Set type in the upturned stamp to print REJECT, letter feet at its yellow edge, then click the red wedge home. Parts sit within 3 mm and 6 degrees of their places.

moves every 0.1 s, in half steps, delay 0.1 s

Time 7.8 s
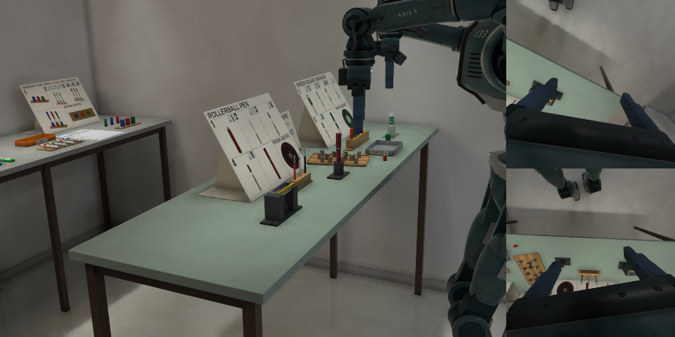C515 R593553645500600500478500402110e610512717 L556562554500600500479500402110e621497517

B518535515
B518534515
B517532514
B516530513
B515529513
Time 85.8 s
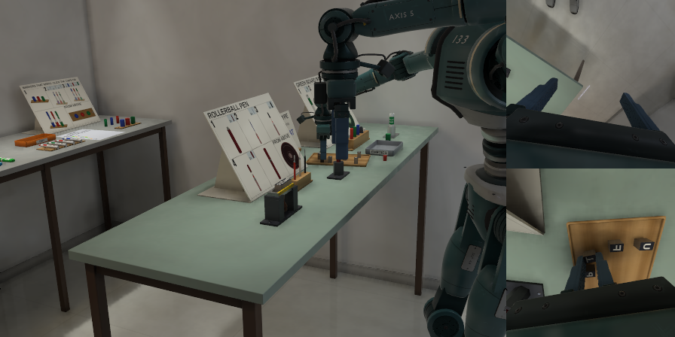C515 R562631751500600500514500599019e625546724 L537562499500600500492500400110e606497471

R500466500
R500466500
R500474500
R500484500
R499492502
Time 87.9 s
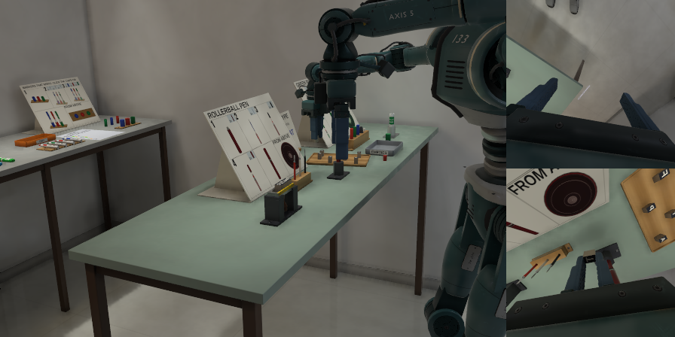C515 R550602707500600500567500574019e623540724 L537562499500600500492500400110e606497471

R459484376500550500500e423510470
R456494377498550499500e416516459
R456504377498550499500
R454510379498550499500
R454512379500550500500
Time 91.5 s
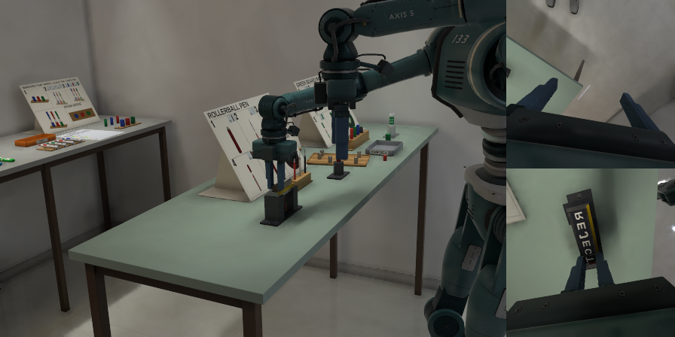C515 R512614609500600500588500452019e569554657 L537562499500600500492500400110e606497471

R501502502
R501502502
hold
hold
R501502502500502500525
hold
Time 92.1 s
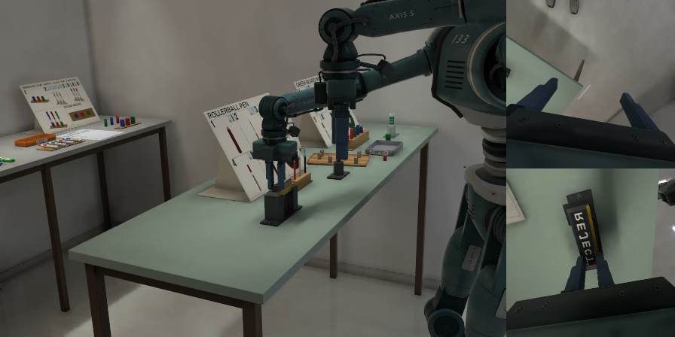C515 R512614610500600500588500452019e569554658 L537562499500600500492500400110e606497471

hold
hold
hold
hold
R498496499
R498486499
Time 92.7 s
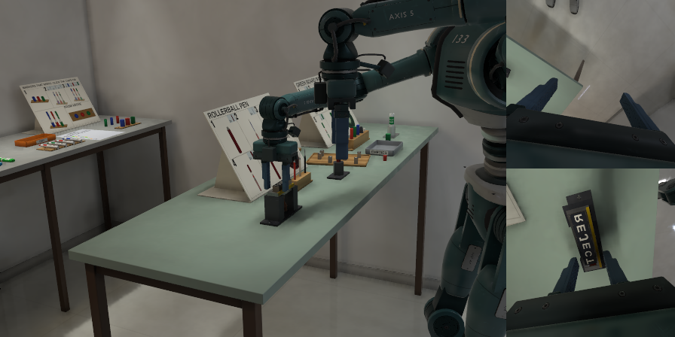C515 R512614610500600500588500452044e569554658 L537562499500600500492500400110e606497471

R505478505500498500500
R513476520500496500500
R524478538500488500500
R537478559500472500500
R549476576500458500500
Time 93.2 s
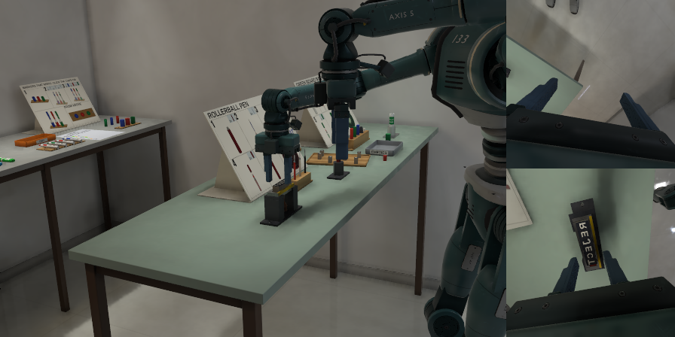C515 R514609614500600500589500455044e570553664 L537562499500600500492500400110e606497471

R561472592500446500500
R567470600500438500500
R570472605501436498500
R572472606501434498500
R572474606501434498500
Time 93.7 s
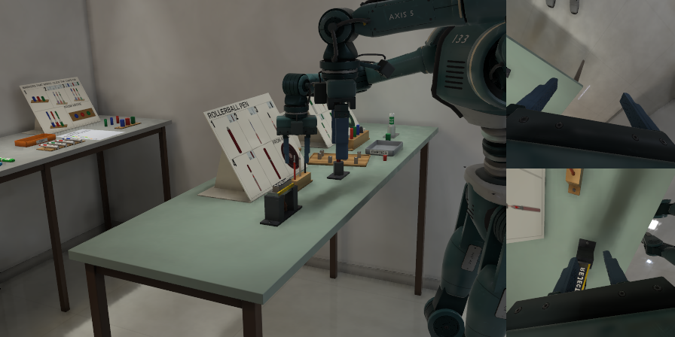C515 R530602638499600500600501502044e581551693 L537562499500600500492500400110e606497471

R574476606500434500500
R574480606500434500500
R576482605501434498500
R576484605502436499500
R576486605501436498500
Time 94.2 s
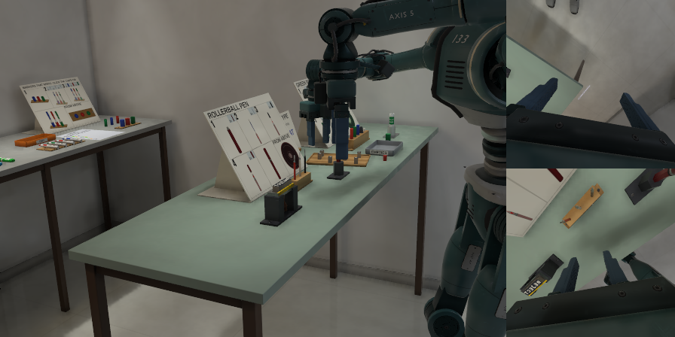C515 R547597663499600500585501553044e605544716 L537562499500600500492500400110e606497471

R577488603501434498500
R577490603500434500500
R577494603500434500500
R576498605500436500500
R578502604502434499500
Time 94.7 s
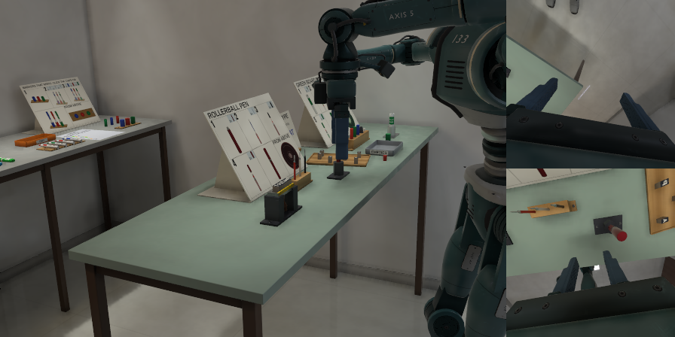C515 R569593693500600500536501593044e636534727 L537562499500600500492500400110e606497471

R578508604502434499500
R579516602500434500500e596464484
R578524599500434500500
R576530599500434500500
R578538597501434498500
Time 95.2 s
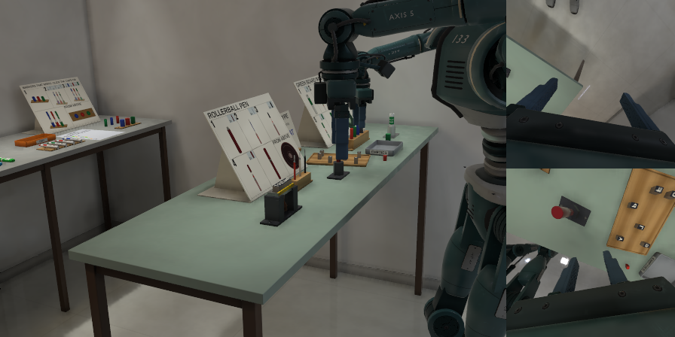C515 R589596720500600500478500597044e662523725 L537562499500600500492500400110e606497471

R577544595500434500500
R574548590502434501500
R571548585502438501500e521500492
R563544576500444500500
R552538565500454500500
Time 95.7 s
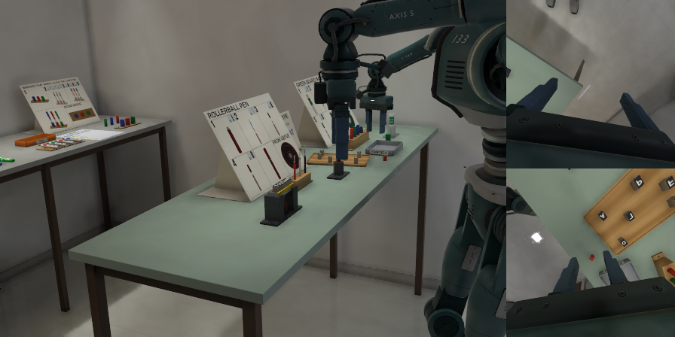C515 R609608745500600500428500569044e672519721 L537562499500600500492500400110e606497471

R540530549502468499500
R528520533502482499500
R519512522500490500500
R511508513
R504506507
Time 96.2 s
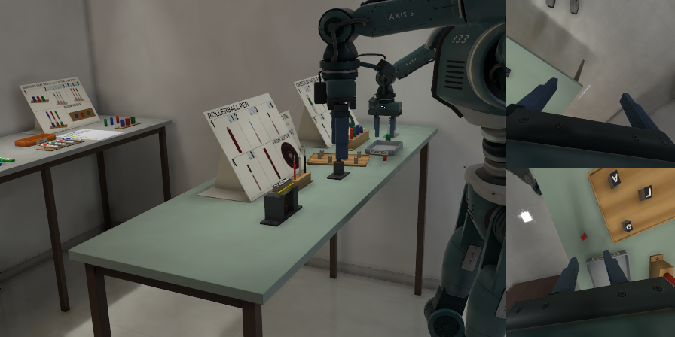C515 R619615757500600500413500549044e672520721 L537562499500600500492500400110e606497471

R501502502
hold
hold
R499502496500496500478
R499506489500490500500
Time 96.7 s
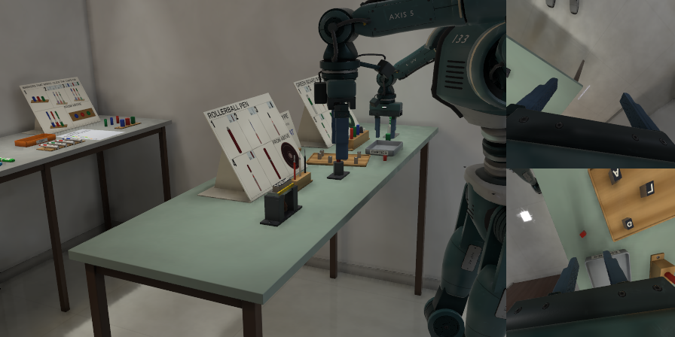C515 R620616758500600500412500548043e672520721 L537562499500600500492500400110e606497471

R499510483500480500500
R496512476500472500500
R494516469500462500500
R495520467500456500500
R496524472500458500500
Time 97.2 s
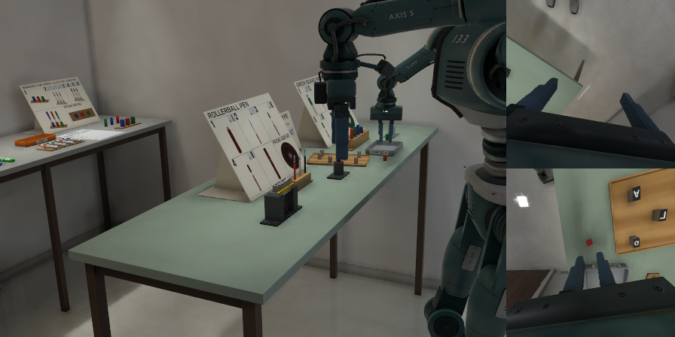C515 R619619752500600500403500525022e672520721 L537562499500600500492500400110e606497471

R497526480500464500500e495508503
R497524489500476500500e493512504
R499520496500486500500
R500514500
R500512500
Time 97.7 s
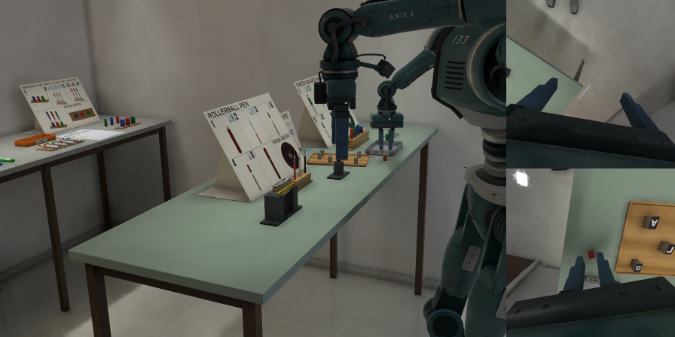C515 R618625748500600500400500501022e670521722 L537562499500600500492500400110e606497471

hold
hold
hold
R499508502
R499518502
R499526502500498500500
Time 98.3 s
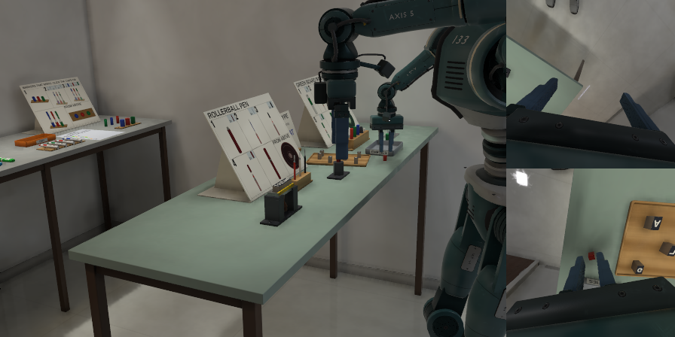C515 R618626748500600500400500501022e669522723 L537562499500600500492500400110e606497471

R500526500
R500520500
R500514500
hold
hold
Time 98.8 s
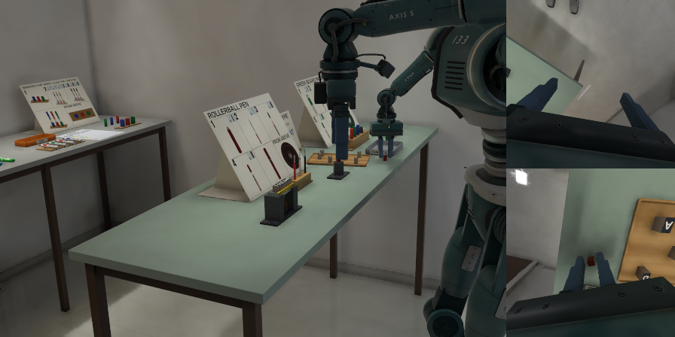C515 R618632748500600500400500500022e665524724 L537562499500600500492500400110e606497471

hold
R500500500500500500478
hold
hold
hold
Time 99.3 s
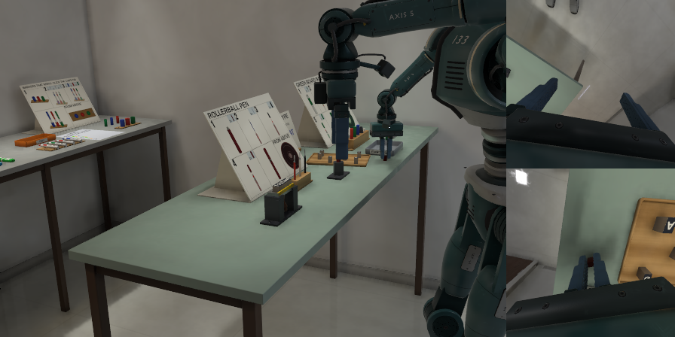C515 R618632748500600500400500500011e665524724 L537562499500600500492500400110e606497471

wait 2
R498496499
R498488499
R500478500
R502470501
R502470501
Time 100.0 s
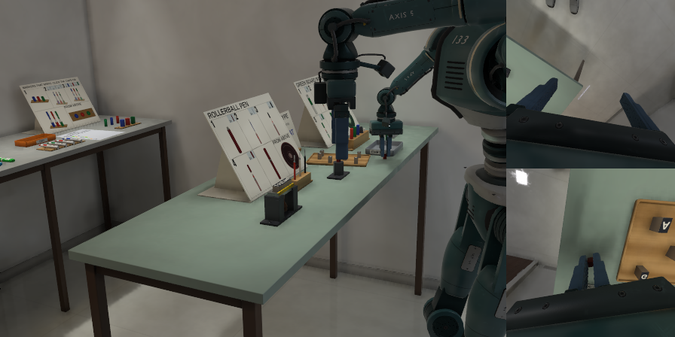C515 R618630748500600500400500500011e666523724 L537562499500600500492500400110e606497471

R500476500
R500486500
hold
hold
hold
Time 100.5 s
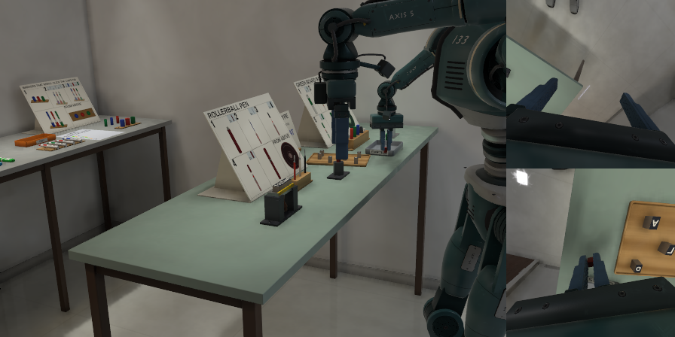C515 R618625748500600500400500500011e669521722 L537562499500600500492500400110e606497471

R500490500
R497480497
R485472485500502500500e512496495
R471468471e509500496
R455458454500504500500e502496499
R444448440500508500500e500498500
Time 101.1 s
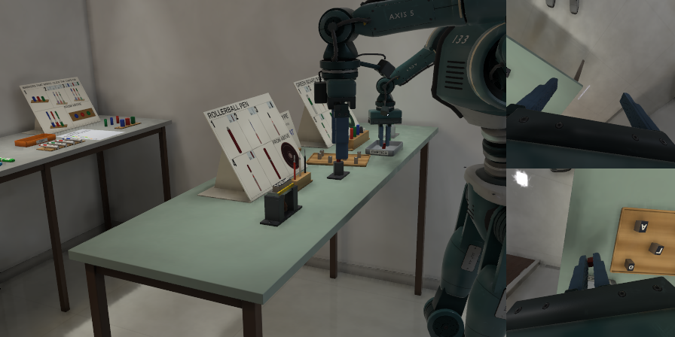C515 R615620745500600500400500501011e671520722 L537562499500600500492500400110e606497471

R434440431500510500500e495504503
R427436427500510500500
R425436422500510500500
R423440420500510500500
R420450415498510499500
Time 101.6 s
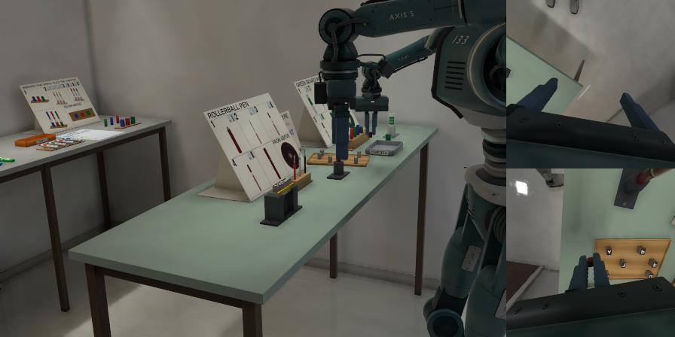C515 R598604727500600501400500509011e668522723 L537562499500600500492500400110e606497471

R420458410498510499500
R418468408500510500500
R419478406500510500500
R417488405499510502500
R417496405499510502500e384532498
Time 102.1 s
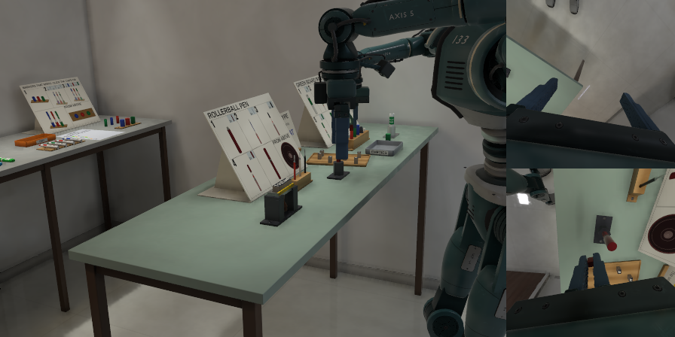C515 R577594703501600501402500518011e647530728 L537562499500600500492500400110e606497471

R419504404500510500500e381532487
R420510402500510500500
R422518401498510499500
R422520401499510502500
R423520399499510502500
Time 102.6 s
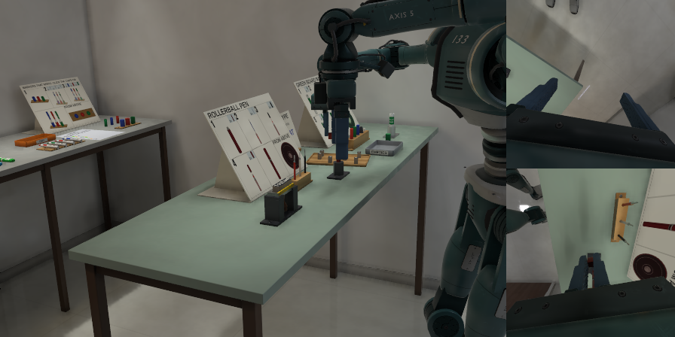C515 R556595678501600501404501527011e616539722 L537562499500600500492500400110e606497471

R423518397499510502500
R425516397498510501500
R427516398499510502500
R430514397499510502500
R431512393500510500500
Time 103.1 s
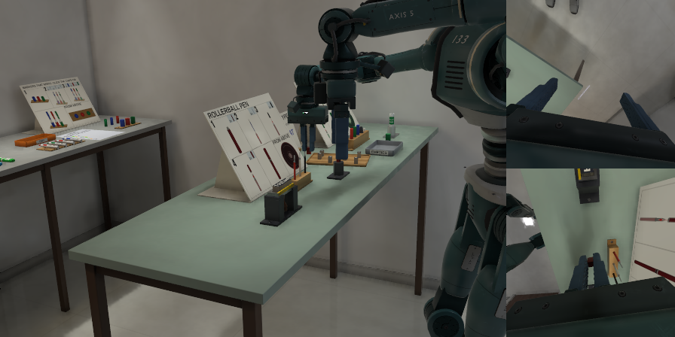C515 R536600651500600500407500536011e589546704 L537562499500600500492500400110e606497471

R431512391498510499500
R433512391499510502500
R438510397499510502500
R442508404499508502500
R452506420499506502500
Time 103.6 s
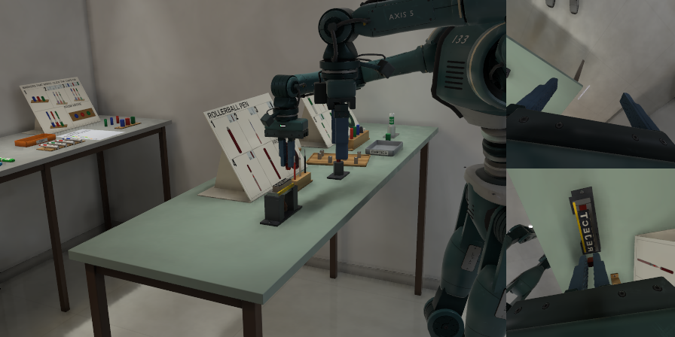C515 R519603623501600501411500545011e572548676 L537562499500600500492500400110e606497471

R462506437499504502500
R474510459
R484512477
R492512491
R496510499
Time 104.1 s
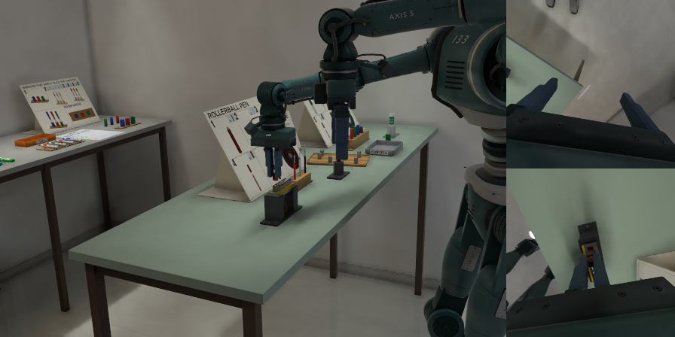C515 R510605608500600500412500548011e567547657 L537562499500600500492500400110e606497471

R500506500
hold
hold
hold
R500502500
R499504496
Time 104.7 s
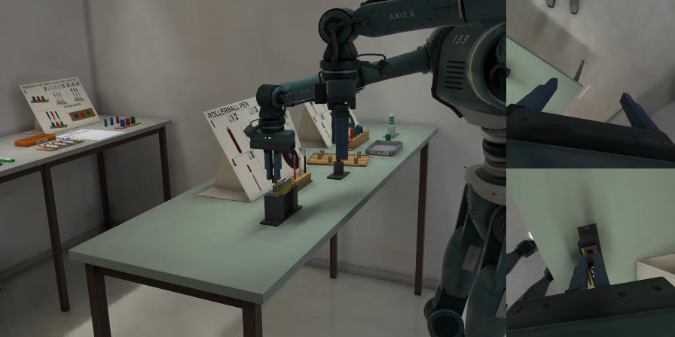C515 R510606607500600500412500548011e567548656 L537562499500600500492500400110e606497471

R500506494
R500506494500502500500
R499508498
R499510498
R500512500
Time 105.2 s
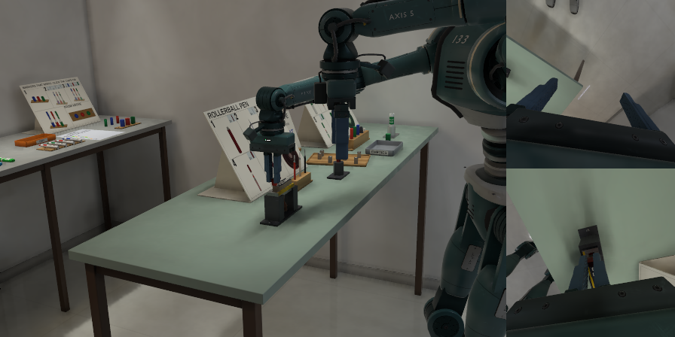C515 R510608606500600500413500548011e567548655 L537562499500600500492500400110e606497471

R501512502
R501512502
R502510501
R500510500
R500510500
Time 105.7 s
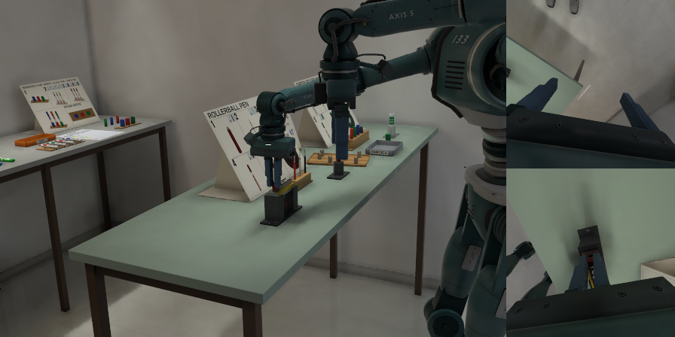C515 R510611606500600500412500548011e568550655 L537562499500600500492500400110e606497471

R500512500
R500512500
R500510500
R500508500
hold
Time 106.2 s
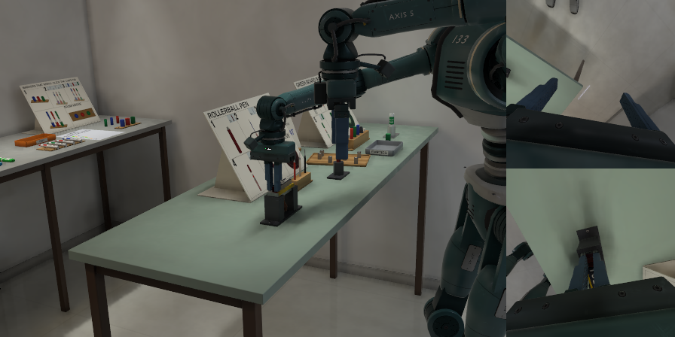C515 R510614607500600500413500548011e568551654 L537562499500600500492500400110e606497471

hold
R500502500
R500506500
R500512500
R500516500
R500520500
R500526500499500498500
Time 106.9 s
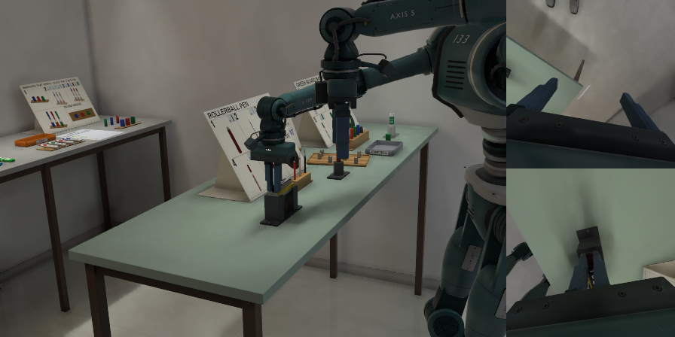C515 R510614606499600500413499548011e568551654 L537562499500600500492500400110e606497471

R500528500
R500530500
R500532500
R500536500
R500536500
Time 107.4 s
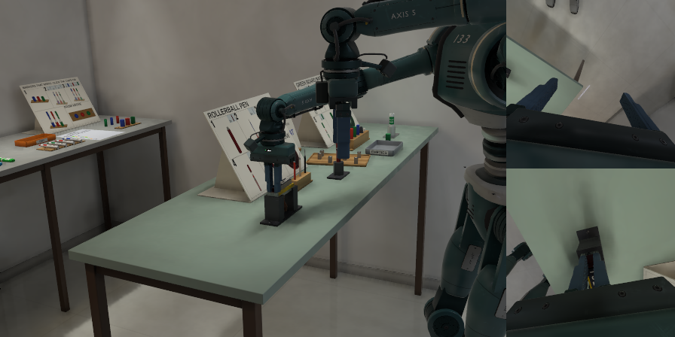C515 R510615606500600500412500548011e568551653 L538561499500600500492500400110e606497471

R500538500
R500540500
R496504501500500500500
R498504499
hold
hold
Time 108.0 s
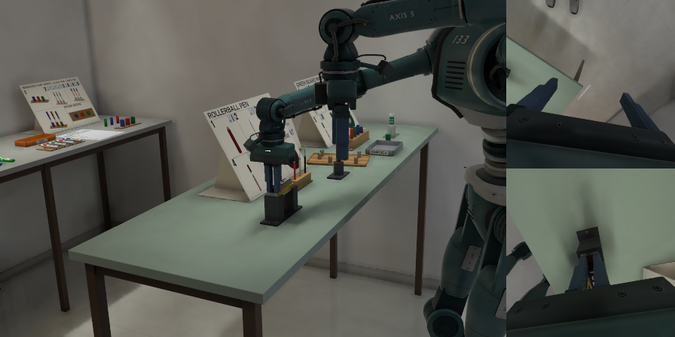C515 R510615606500600501412500548011e568551653 L537562499501600500492500400110e606497471

L500500500
hold
R500500500
hold
hold
hold
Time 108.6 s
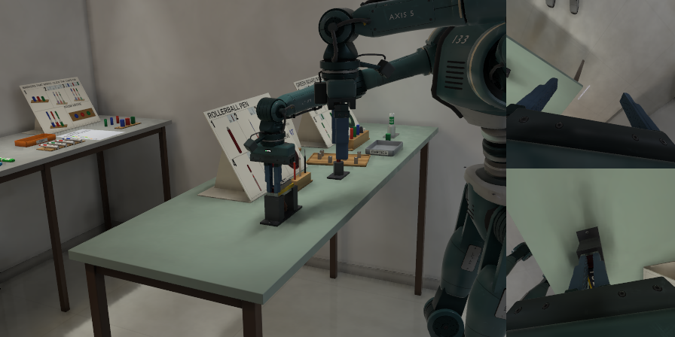C515 R510615606499600500412499548011e568551653 L537562499500600500492500400110e606497471

hold
R500500500500500500529
hold
hold
hold
hold
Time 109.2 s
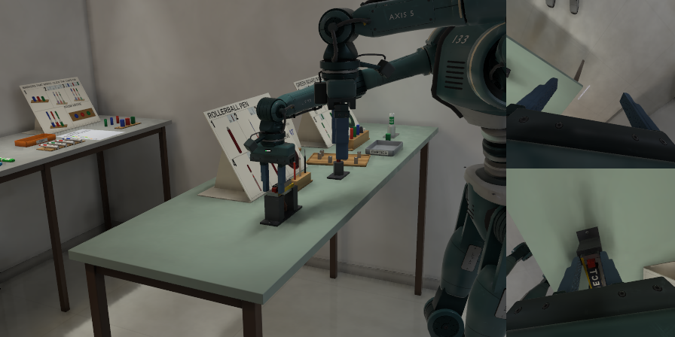C515 R510615606499600500412499548038e568551653 L537562499500600500492500400110e606497471

hold
R500498500
R501494502
R501480502
R501462502
R503444505
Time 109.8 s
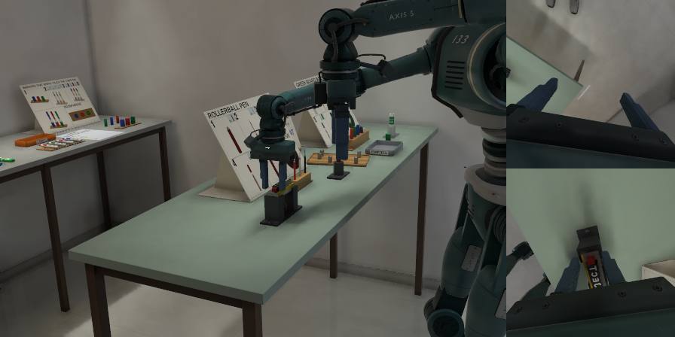C515 R510612607499600500412499548040e568550654 L537562499500600500492500400110e606497471

R508430517499500498500
R516426532
R524428546
R529436550
R526448547
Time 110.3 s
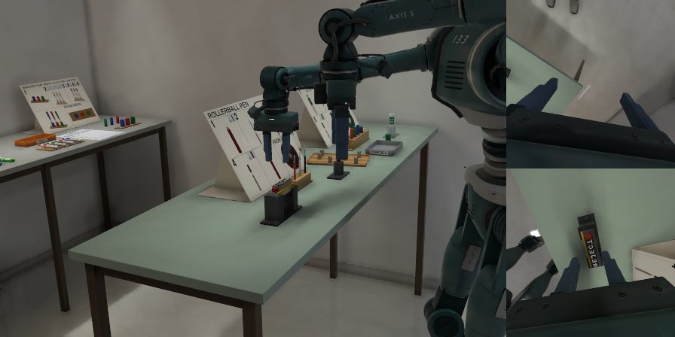C515 R514594614500600500412500548040e568543665 L537562499500600500492500400110e606497471

R519462537
R514474525
R510484515
R505490510
R502496507
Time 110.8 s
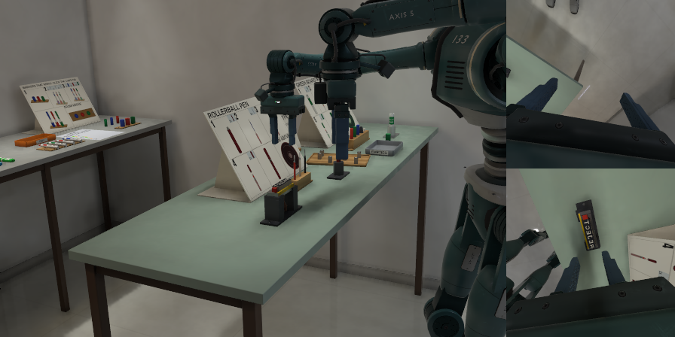C515 R518586622501600500412501548040e570540675 L537562499500600500492500400110e606497471

hold
hold
hold
hold
hold
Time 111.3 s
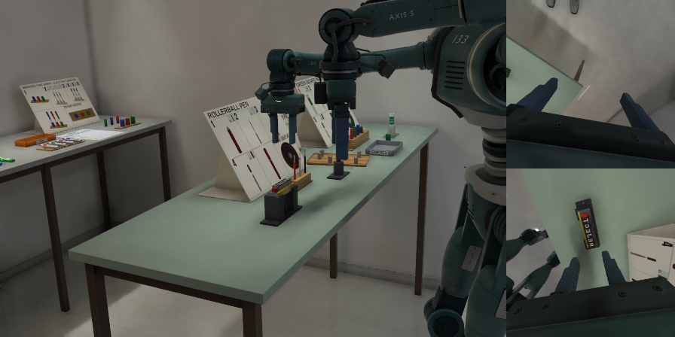C515 R518586622501600500412501548040e570539676 L537562499500600500492500400110e606497471

hold
hold
hold
hold
hold
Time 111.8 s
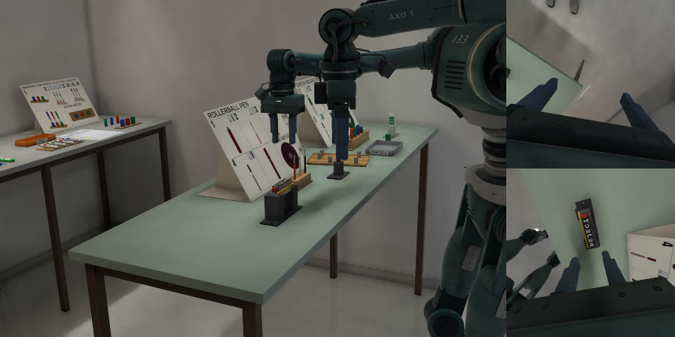C515 R518586622501600500412501548040e570539676 L537562499500600500492500400110e606497471

done
